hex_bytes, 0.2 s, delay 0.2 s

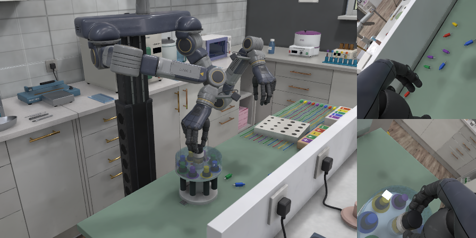R 55 489 961, 0 100 0, -63 0 -78, 33, tips 15 21 124, 25 70 125, 10 69 126, -10 42 56, -22 42 51. L 327 430 1256, 0 100 0, -28 0 96, 46, tips 15 -16 125, 24 -77 126, 6 -77 126, -10 -40 66, -21 -39 60. Base. Camera 677, -1 38 93, 100 2 0

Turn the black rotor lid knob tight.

8037F97FE80080080092D8008008008008008007F97E08038017FF7F68017F18008028047FE80080080083B800800800800800800800800800800800800800800800800800800
